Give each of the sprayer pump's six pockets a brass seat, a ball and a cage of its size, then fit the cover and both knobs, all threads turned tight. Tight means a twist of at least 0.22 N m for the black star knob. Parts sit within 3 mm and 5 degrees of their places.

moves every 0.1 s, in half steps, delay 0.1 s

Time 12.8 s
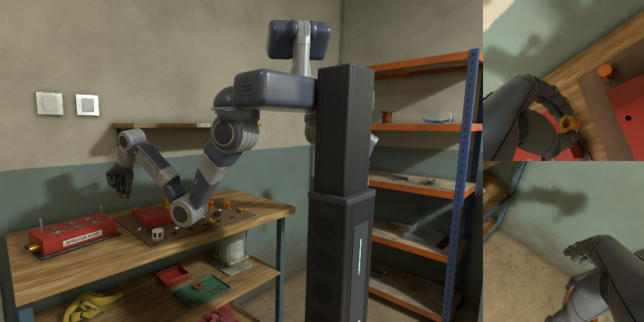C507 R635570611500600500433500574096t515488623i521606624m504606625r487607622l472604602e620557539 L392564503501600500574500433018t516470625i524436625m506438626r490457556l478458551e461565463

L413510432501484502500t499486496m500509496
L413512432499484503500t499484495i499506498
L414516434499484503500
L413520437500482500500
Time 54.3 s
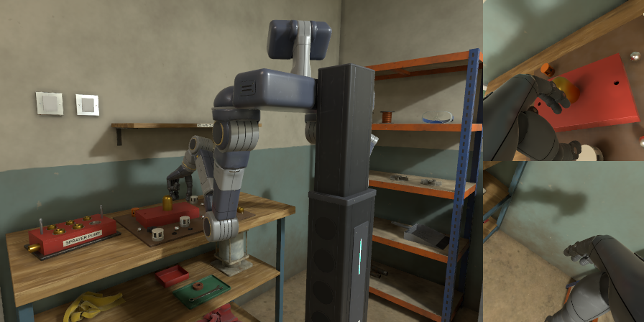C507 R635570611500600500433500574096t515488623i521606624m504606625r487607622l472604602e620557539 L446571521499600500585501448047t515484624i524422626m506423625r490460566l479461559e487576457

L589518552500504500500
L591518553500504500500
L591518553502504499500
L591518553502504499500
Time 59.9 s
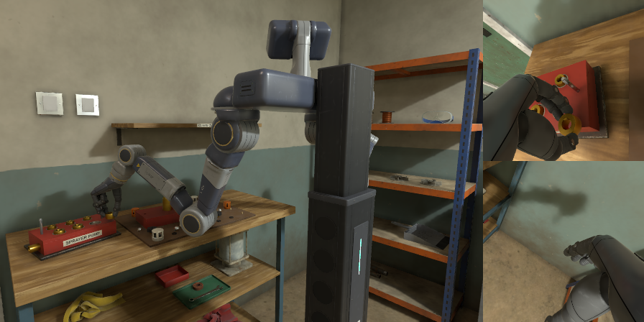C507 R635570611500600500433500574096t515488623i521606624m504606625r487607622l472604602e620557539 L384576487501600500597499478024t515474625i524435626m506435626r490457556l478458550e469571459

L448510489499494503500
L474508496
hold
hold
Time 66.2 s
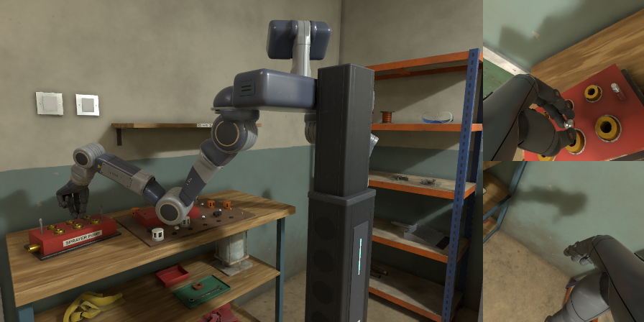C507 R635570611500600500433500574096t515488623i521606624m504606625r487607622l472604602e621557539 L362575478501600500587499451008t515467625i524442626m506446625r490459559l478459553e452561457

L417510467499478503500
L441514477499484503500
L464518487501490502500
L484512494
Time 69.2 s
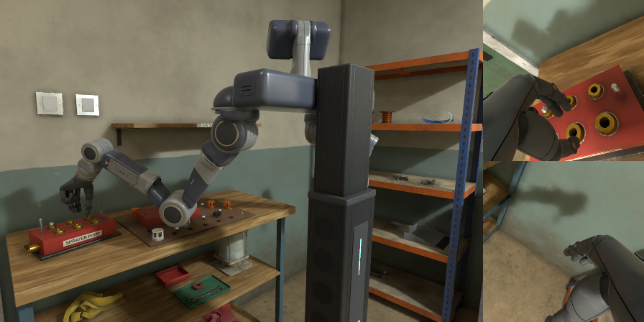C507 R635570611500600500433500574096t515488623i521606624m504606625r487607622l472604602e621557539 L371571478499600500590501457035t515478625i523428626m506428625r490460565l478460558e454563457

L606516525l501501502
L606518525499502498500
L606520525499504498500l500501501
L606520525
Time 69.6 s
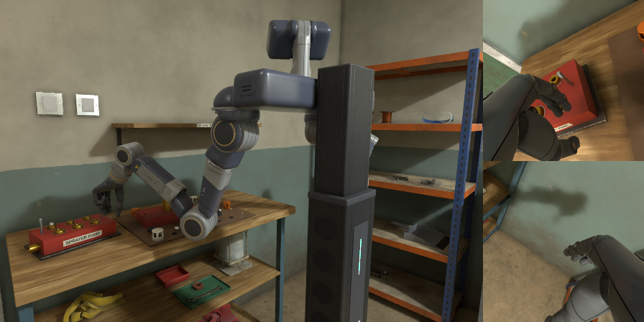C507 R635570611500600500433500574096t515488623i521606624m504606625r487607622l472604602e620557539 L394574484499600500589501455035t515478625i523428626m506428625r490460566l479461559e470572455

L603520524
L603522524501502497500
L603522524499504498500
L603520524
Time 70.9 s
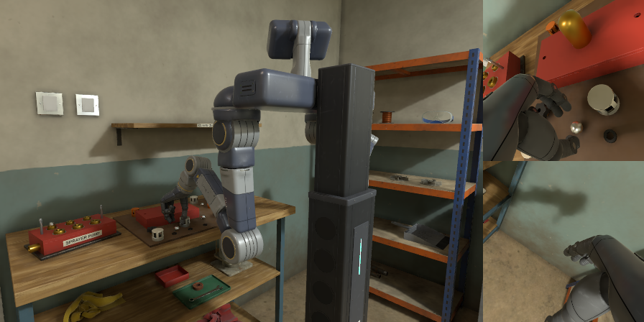C507 R635570611500600500433500574096t515488623i521606624m504606625r487607622l472604602e620557539 L443585496500600500587500451035t515478625i523428626m506428625r490460566l479461559e502580432

L499518498t500495500i500506500m500504500
L498536496m500505500
L498536496t500495500i500507500m500505500
L498524496t500495500i500507500m500505500
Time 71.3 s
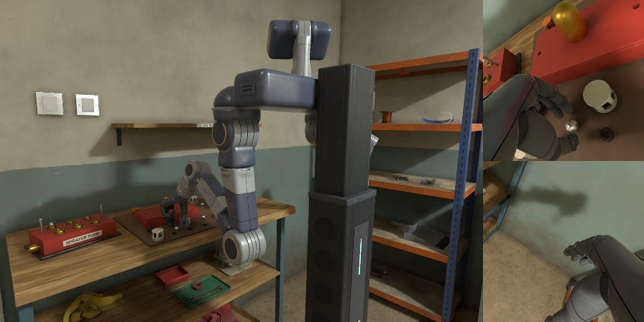C507 R635570611500600500433500574096t515488623i521606624m504606625r487607622l472604602e620557539 L443590496500600500587500451027t515474625i523433626m506432625r490460566l479461559e504579429

L499512498t500495500i500507500m500505500
Lt500495500i500507500m500505500
Lt500495500i500507499m500505500
Lt500500499i500502499m500505500
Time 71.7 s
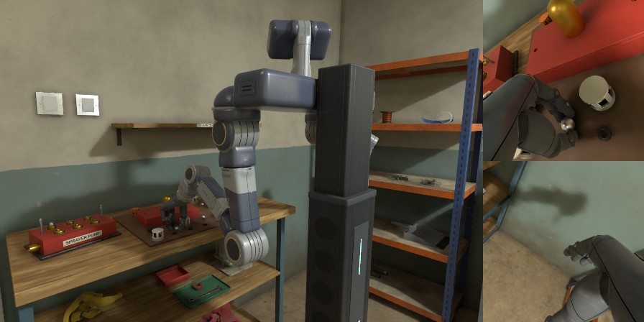C507 R635570611500600500433500574096t515488623i521606624m504606625r487607622l472604602e620557539 L443593496500600500587500451016t515470625i524440626m506438625r490460566l479461559e505579428

Lm500505500
Lt501494499i499504499m500501499
Lt501489498i499506499m500501499r500499498l500500498
Lt501490498m500500499r500500497
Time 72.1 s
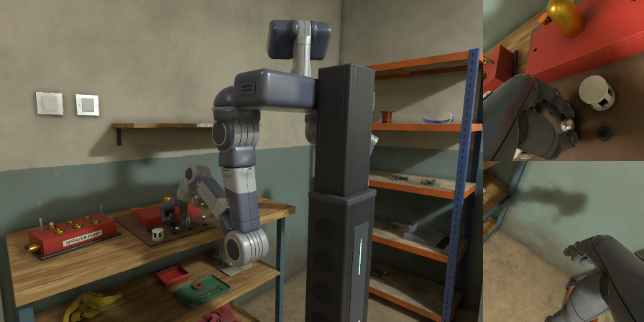C507 R635570611500600500433500574096t515488623i521606624m504606625r487607622l472604602e620557539 L443593496500600500587500451014t515470625i524441626m506441626r490460566l479461559e505579428

L498496496t501492498m500502499r500500497l500500497
L491478495r500500497
L476458490500498500500r500500497l500500498
L450454479500496500500
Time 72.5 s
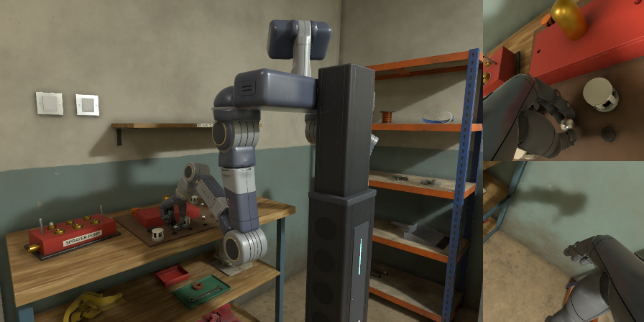C507 R635570611500600500433500574096t515488623i521606624m504606625r487607622l472604602e620557539 L442590496500600500587500451014t514469625i524441626m506440625r490460562l479461556e505579429

L427460470500496500500r500499498l500499498
L413470463500494500500
L408480460501494502500t501492498m500503498
L406486461501494502500t501491498i499506498r499499498l500499499
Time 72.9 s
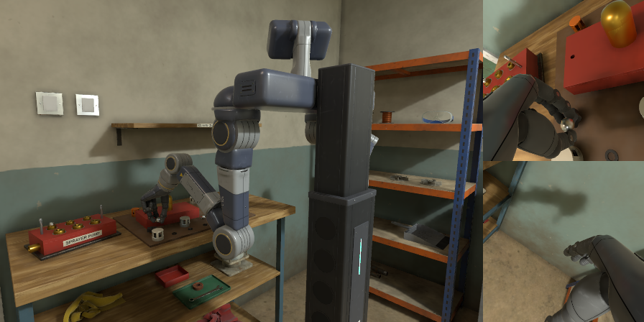C507 R635570611500600500433500574096t515488623i521606624m504606625r487607622l472604602e620557539 L426582490500600500589500455013t514469625i524441626m506440625r490459560l479460554e497580440

L406488461500494500500
L408488460500494500500l500499499
L408490460501492502500t502491498r500499499
L405488459501492502500r500499499l501500499
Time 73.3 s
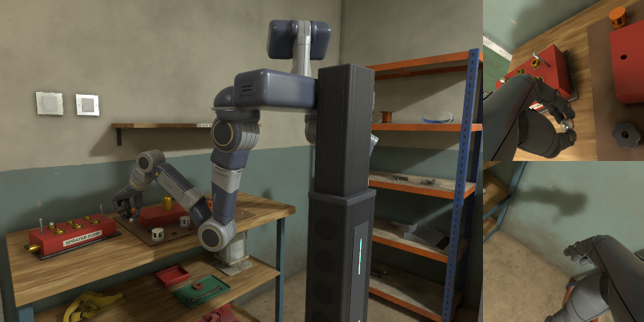C507 R635570611500600500433500574096t515488623i521606624m504606625r487607622l472604602e620557539 L405580482500600500591500459013t514469625i524442626m507440625r490459558l478459553e485578449

L406488461500494500500
L406488461500494500500
L408488460501494502500
L408488460501494502500
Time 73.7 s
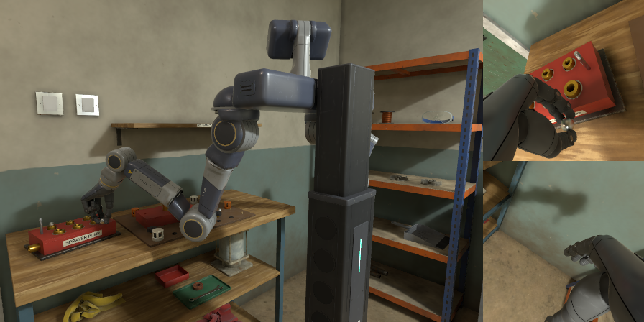C507 R635570611500600500433500574096t515488623i521606624m504606625r487607622l472604602e620557539 L384577474501600500593499463013t514469625i524442626m507440625r490458558l479459552e470572454

L409490462501492502500
L411494463499492503500
L421498466499494503500
L442506474
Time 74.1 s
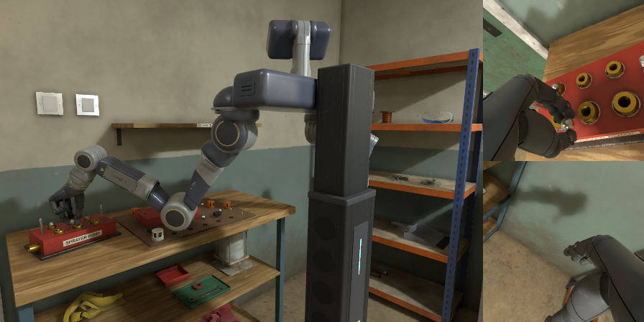C507 R635570611500600500433500574096t515488623i521606624m504606625r487607622l472604602e621557539 L365576466500600500595500468013t514469625i524442626m507440625r490458558l479459552e456564455

L464512482501498502500
L484510492
hold
hold
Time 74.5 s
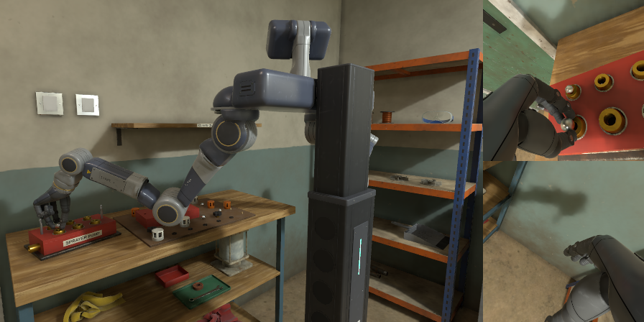C507 R635570611500600500433500574096t515488623i521606624m504606625r487607622l472604602e620557539 L358578463500600500595500469013t514469625i524442626m507440625r490458558l479459552e450560454

hold
L503504501
L503508501
L502508499
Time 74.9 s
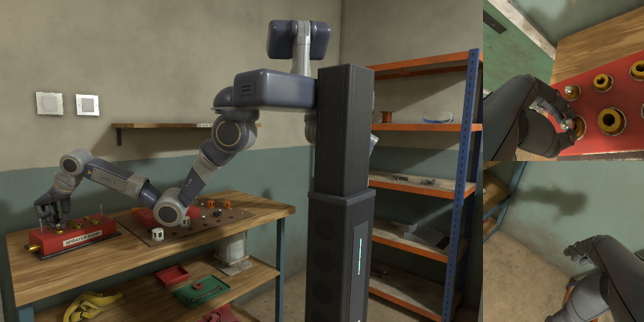C507 R635570611500600500433500574096t515488623i521606624m504606625r487607622l472604602e620557539 L358578463500600500595500469013t514469625i524442626m507440625r490458558l479459552e451561454

hold
L499502498
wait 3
L501500497500502500500t501495499i499503499m500501500
L501500497500504500500t500499500i500501500m500500501
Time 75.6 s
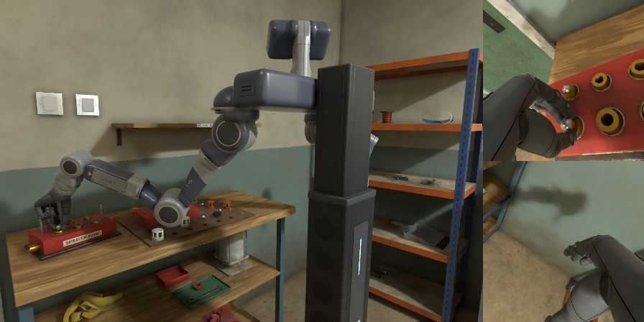C507 R635570611500600500433500574096t515488623i521606624m504606625r487607622l472604602e620557539 L358579464500600500595500469013t514469625i524442626m507440625r490458558l479459552e451561454

L501500497500506500500t500501500i500498500m500498500
L502500499500508500500t500503500i500497500m500497500
L500498500500508500500t500504500i500496500m500495500
L499492498500506500500t500507499i500489499m500491500r500500502l500501502
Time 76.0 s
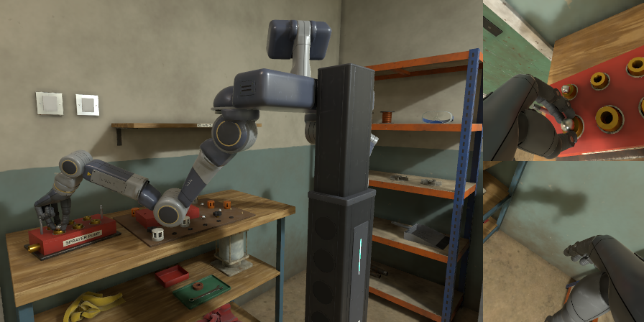C507 R635570611500600500433500574096t515488623i521606624m504606625r487607622l472604602e620557539 L358579463500600500594500465017t514471625i524440626m507439625r490458558l479459552e451561453

L503470501502504499500t501507499i500489499m500490500r500500503l500500503
L509446505500504500500i499492499m500494500r500500504l500500503
L520428522500506500500t501502500r500499503l500500503
L537426541500510500500r500500502
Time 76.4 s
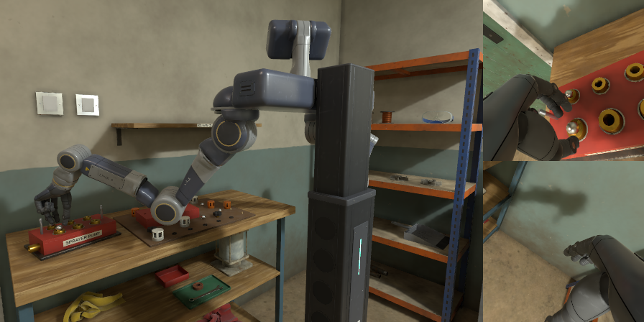C507 R635570611500600500433500574096t515488623i521606624m504606625r487607622l472604602e620557539 L358573464500600500592500462035t515478624i524429625m507428625r490458561l478459555e449559454

L553446560500514500500t500499500r500500502l500500502
L562470572500516500500
L566488576499518498500l500501501
L570496579501518497500r500501501
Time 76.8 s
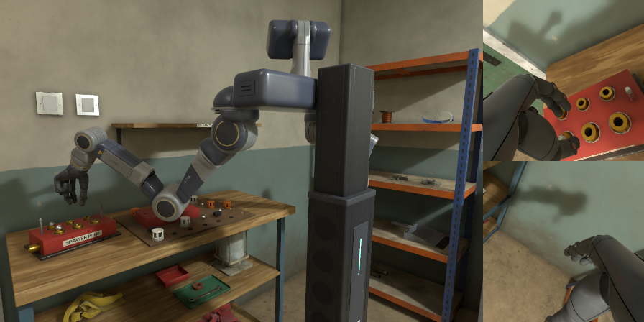C507 R635570611500600500433500574096t515488623i521606624m504606625r487607622l472604602e620557539 L369561477499600500588501453035t515478624i523428625m507428625r490458563l478459558e450558458

L570500579502518499500
L569502577500518500500r500501501l501500501
L567500578499518498500r500501501l501500501
L567498578502518499500
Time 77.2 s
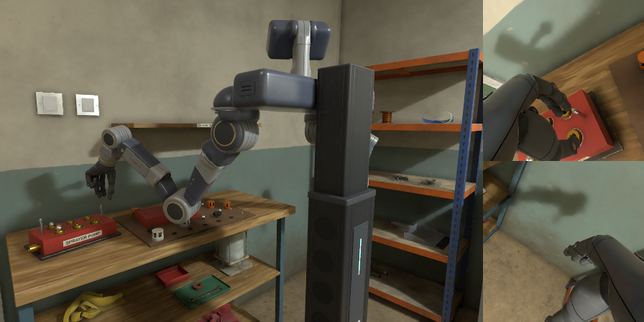C507 R635570611500600500433500574096t515488623i521606624m504606625r487607622l472604602e620557539 L384561494499600500581500441035t515478624i523428625m507428625r490459565l478460558e457562463

L569500577502518499500r500501501l500501501
L569500577500518500500
L568502580500518500500
L567504578502518499500e528502525
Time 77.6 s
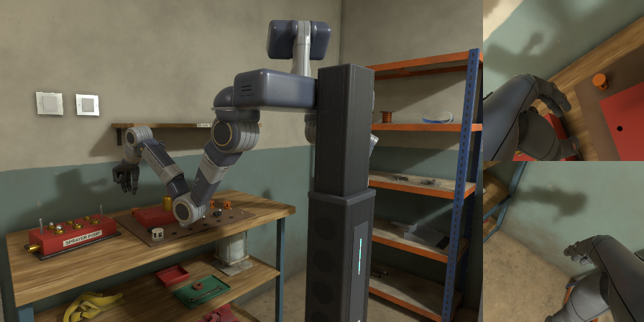C507 R635570611500600500433500574096t515488623i521606624m504606625r487607622l472604602e620557539 L399561512499600500572500431035t515478624i523428625m507428625r490460566l478461560e463564467

L567506578501518497500
L567508578500518500500
L566512576500520500500
L566518576502520499500
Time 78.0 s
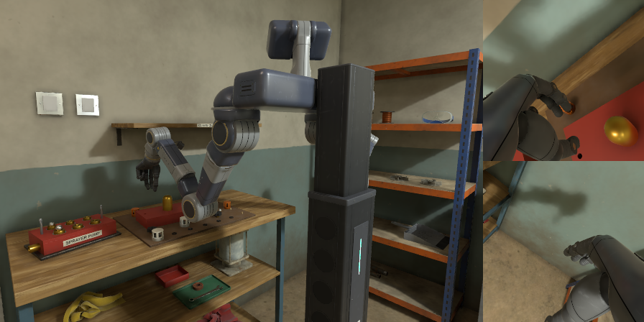C507 R635570611500600500433500574096t515488623i521606624m504606625r487607622l472604602e620557539 L414562530500600500562500422035t515478624i523428625m507428625r490460566l478461560e469565472

L566524575502518499500
L565532573500518500500
L562540572500518500500
L561548568502518499500
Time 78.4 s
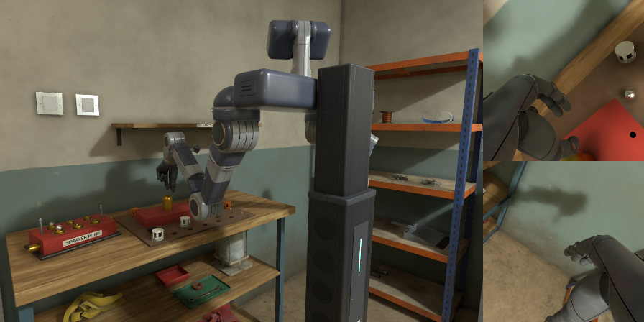C507 R635570611500600500433500574096t515488623i521606624m504606625r487607622l472604602e620557539 L428568547500600499550500414035t515478624i523428625m507428625r490460566l478461560e474565475

L557554563502518499500
L549556555502516499500
L535552537502510499500
L520544522503506501500
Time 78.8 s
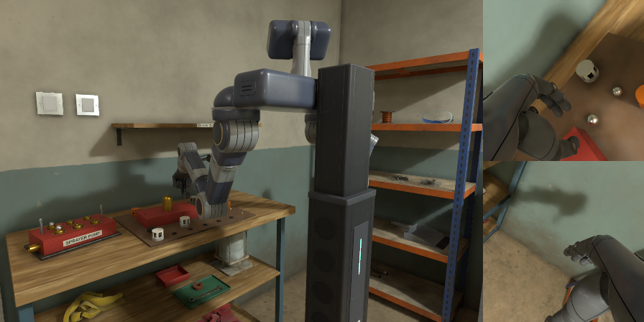C507 R635570611500600500433500574096t515488623i521606624m504606625r487607622l472604602e620557539 L441579561500600499538499408035t515478624i523428625m507428625r490460566l478461560e478566476

L508524508
hold
L500498496500500500500
hold
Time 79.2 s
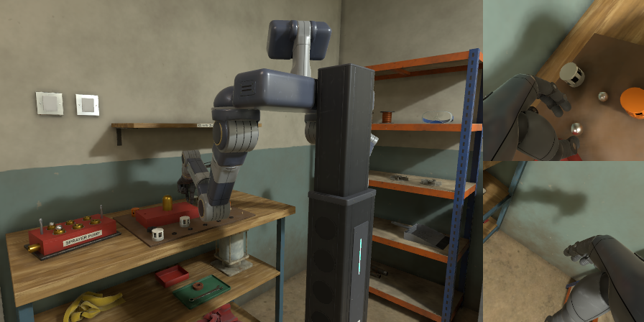C507 R635570611500600500433500574096t515488623i521606624m504606625r487607622l472604602e620557539 L443586565500600500536500407035t515478624i523428625m507428625r490460566l478461560e479567475

L499502498t500497500i500503500m500504500
L498516496t500496500i500504500
L500530494t500496500i500504500m500505500
L500532496t500497500i500504500m500505500
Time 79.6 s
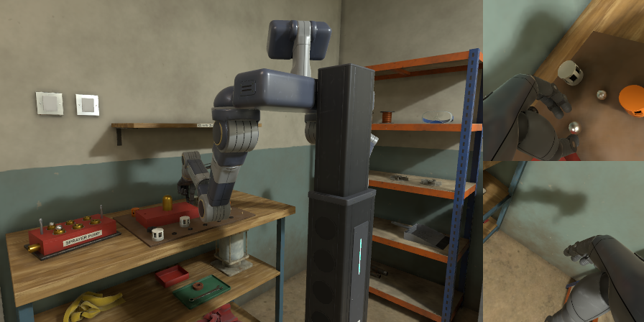C507 R635570611500600500433500574096t515488623i521606624m504606625r487607622l472604602e620557539 L443588564500600500536500407029t515475624i523431625m507432625r490460566l478461560e479567475

L499522498t500497500i500504500m500505500
L499512498t500497500i500504500m500505500
Lt500497500i500504500m500505500
Lt500496500i500504500m500505500
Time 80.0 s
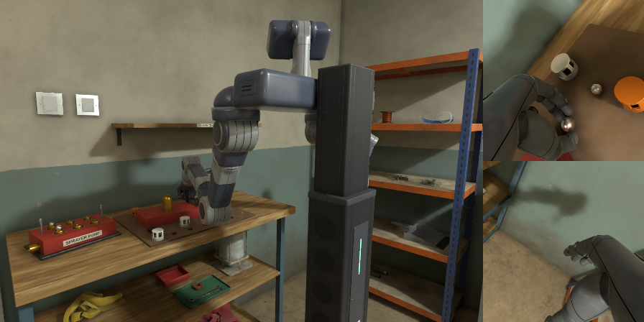C507 R635570611500600500433500574096t515488623i521606624m504606625r487607622l472604602e620557539 L443593564500600500536500407020t515472624i523436625m507438625r490460566l478461560e480568473

Lt500496500i500504500m500505500
Lt500501500i500504500m499500500
Li500504500m500499500
Lt500497499i500500499m500502499
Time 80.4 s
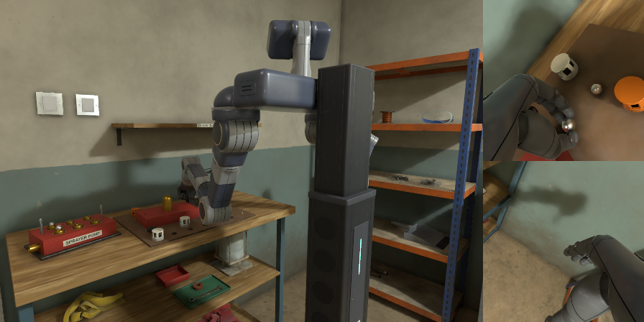C507 R635570611500600500433500574096t515488623i521606624m504606625r487607622l472604602e620557539 L443592564500600500536500407016t515471625i524440625m506441626r490460566l478461560e480568473

Lt500491498i500501499m500505498r500500498l501500498
Lt500493499i500500499m500504499r500500497
Lt500495499r500500497l501500497
Li499502500r500500497
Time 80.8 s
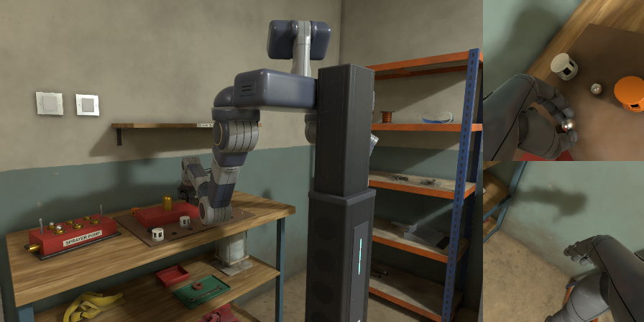C507 R635570611500600500433500574096t515488623i521606624m504606625r487607622l472604602e620557539 L443593564500600500536500407014t515470624i524440625m507441626r490460564l479461558e480569473

Lt500495499r500499498l500499498
Lr500499498l500499498
Lr500499498
Lt500494499l500499498
L500494496m499504498
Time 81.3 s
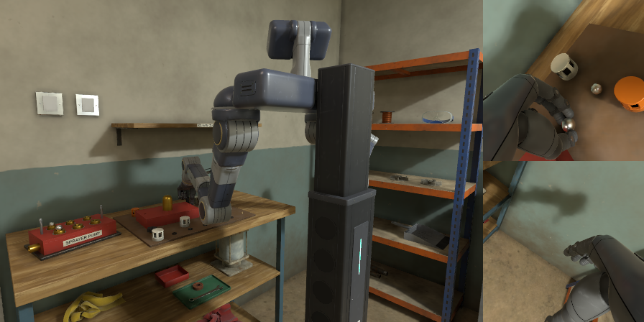C507 R635570611500600500433500574096t515488623i521606624m504606625r487607622l472604602e620557539 L443592564500600500536500407014t515470624i523440625m507441626r490459561l479460555e480568473

L498474494r500499499
L494448490500498500500
L483426479500494500500i500503499
L470416465500490500500r500500499
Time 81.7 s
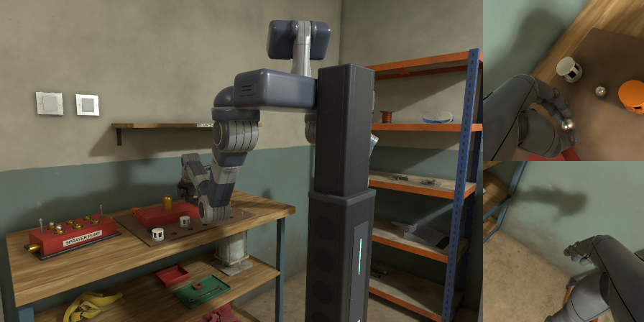C507 R635570611500600500433500574096t515488623i521606624m504606625r487607622l472604602e620557539 L443587563500600500536500407014t515470625i523440625m506442625r490458559l478459554e479568474

L454424447500486500500
L445436436500484500500t500493498l500500499
L440452428499482498500r499499499
L437462422500482500500
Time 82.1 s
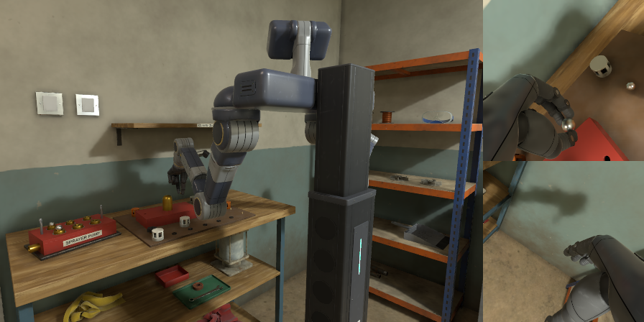C507 R635570611500600500433500574096t515488623i521606624m504606625r487607622l472604602e620557539 L434571553500600500545500411014t515470625i524440625m506442625r490458559l478459553e475565475

L438472419500482500500
L439480415500482500500
L441488414500482500500
L440494412500482500500
